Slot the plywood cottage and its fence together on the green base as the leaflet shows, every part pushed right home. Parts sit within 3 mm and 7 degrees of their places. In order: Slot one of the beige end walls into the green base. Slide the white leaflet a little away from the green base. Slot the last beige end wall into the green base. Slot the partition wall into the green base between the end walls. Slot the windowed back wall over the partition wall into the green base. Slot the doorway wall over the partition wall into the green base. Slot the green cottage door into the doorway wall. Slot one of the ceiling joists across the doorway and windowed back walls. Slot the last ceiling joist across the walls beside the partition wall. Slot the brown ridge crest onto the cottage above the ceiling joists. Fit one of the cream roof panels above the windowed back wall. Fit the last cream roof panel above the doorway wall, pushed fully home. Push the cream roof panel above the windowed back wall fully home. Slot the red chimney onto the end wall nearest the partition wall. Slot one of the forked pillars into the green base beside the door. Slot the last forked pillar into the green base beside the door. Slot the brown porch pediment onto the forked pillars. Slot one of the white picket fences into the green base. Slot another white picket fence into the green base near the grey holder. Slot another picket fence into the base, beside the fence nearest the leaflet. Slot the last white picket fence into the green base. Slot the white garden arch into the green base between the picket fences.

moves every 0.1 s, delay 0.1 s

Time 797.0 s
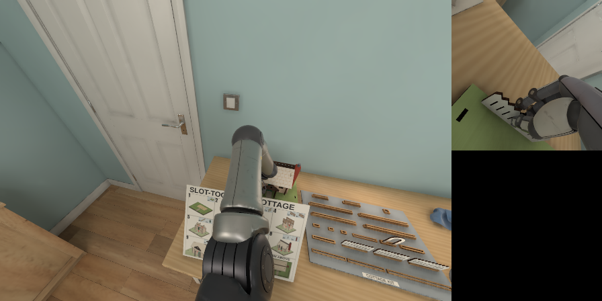C540 R524663373499600502409498542000t513534604i523543605m503546605r492536547e515560337 E425540

R499501500
R500502501
Ri502484493
hold
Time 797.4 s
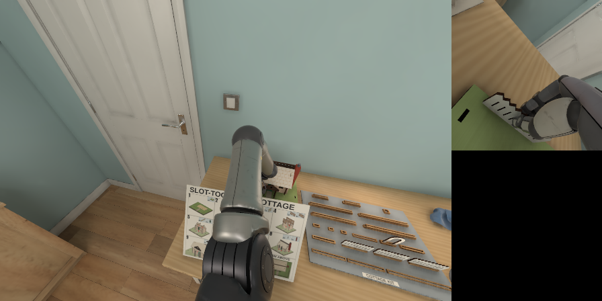C540 R524663373499600502409498541000t511534604i514544605m503546605r492536547e515560337 E425540

hold
Rt505529484i498486493
hold
R499499500
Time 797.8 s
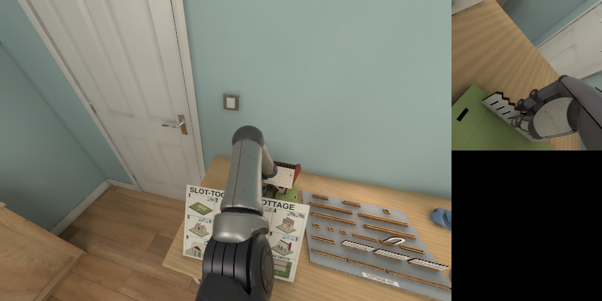C540 R524663373499600502409498541000t512534604i522543605m503546605r492536547e515560337 E425540

Rt505530484i493488494
hold
hold
Ri493486494
R499500499t503516493i496493497m501492496
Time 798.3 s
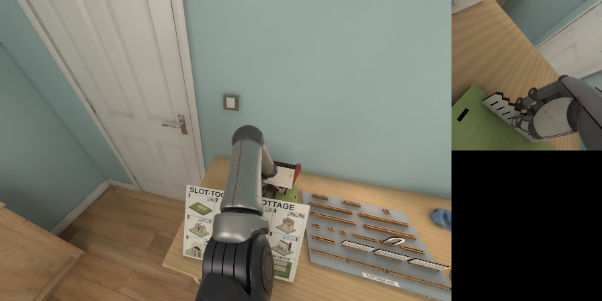C540 R524663373499600502409498542000t512534604i523543605m503546605r492536547e515560337 E425540

R499501499t501500500i501500500m500499500
R499502499t500498500i502501500m500501500
Rt500497500i502503500m499503500
Rt500497500i502506501m499504500
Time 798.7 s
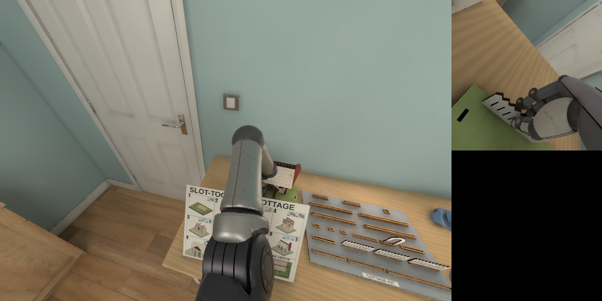C540 R524663373499600502409498542001t512532605i523544606m503547605r492536547e515560337 E425540

R500500499t501493500i500509499m500509500r500499502
Rt501493500i499509500m502507500r500499504
Rt501495500i497506499m502504500r500498505
Ri497503500m502500500r500499505
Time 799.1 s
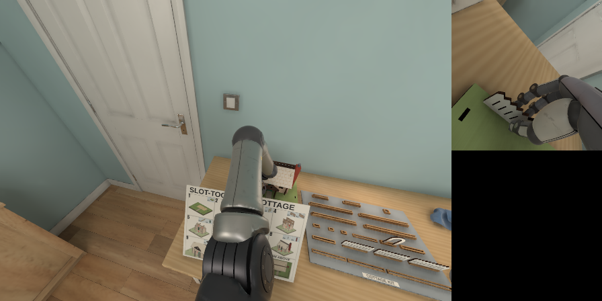C540 R524664373499600502409498542014t512526605i523552605m503554605r492535549e515560337 E425540

Rr500499504
Rm501500500r500500503
Ri499500500r500500502
hold
